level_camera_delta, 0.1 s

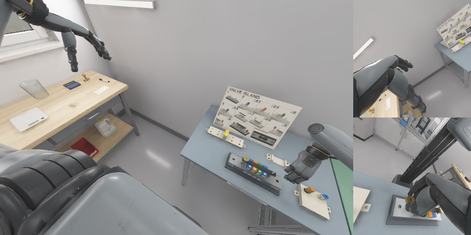R 532 585 170, 1 100 1, -79 1 -61, 17, tips 17 28 123, 25 63 125, 6 60 124, -14 42 56. L -295 167 420, 0 100 0, -51 0 -86, 96, tips 17 13 122, 29 -106 123, 6 -107 125, -18 -107 121. Base. Camera 720, 0 73 68, 100 0 0

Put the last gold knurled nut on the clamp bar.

R472503518500461500485t502518495i499490497m500493497r500500501 L500500500 B500500500
